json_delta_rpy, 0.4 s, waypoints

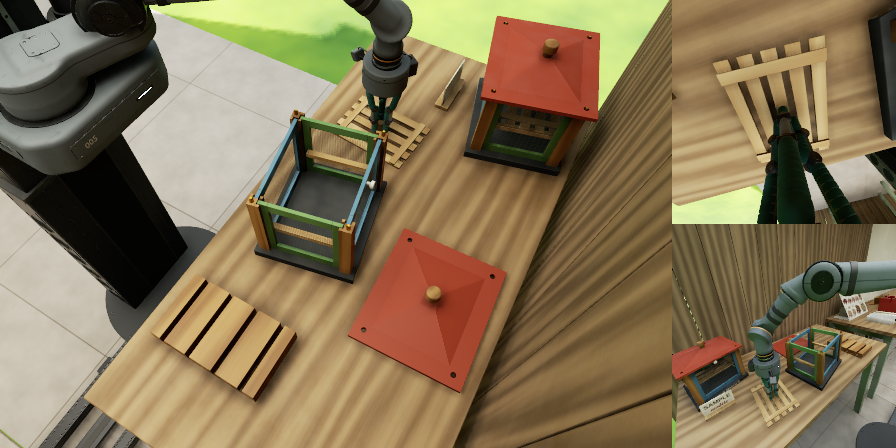R 451 485 783, 0 0 -100, 42 -91 0, 15. Base. Camera 784 -265 1680, -27 43 -86, 86 51 -1

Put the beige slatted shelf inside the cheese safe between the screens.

{"arm": {"position": {"x": -0.1, "y": -0.9, "z": 135.6}, "grip": 0.00}, "base": {"forward": 0.0, "left": 0.1, "turn_left": 0.0}}
